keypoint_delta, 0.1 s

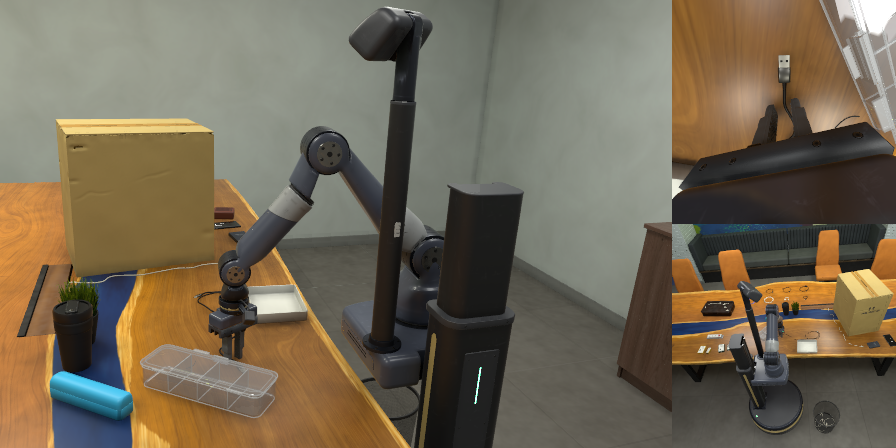R -204 719 1229, -1 100 0, -64 0 -76, 22. Camera 1491, 2 29 96, 100 -6 0

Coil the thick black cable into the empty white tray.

R499500501486499482515499516
